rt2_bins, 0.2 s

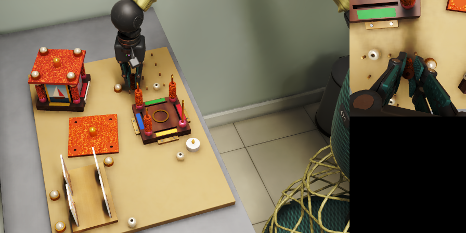R 704 -329 65, 0 0 -100, 99 -17 0, 16. Camera 691 693 1077, -7 -64 -76, -99 11 0

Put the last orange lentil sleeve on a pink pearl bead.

0 128 128 133 128 128 128 234
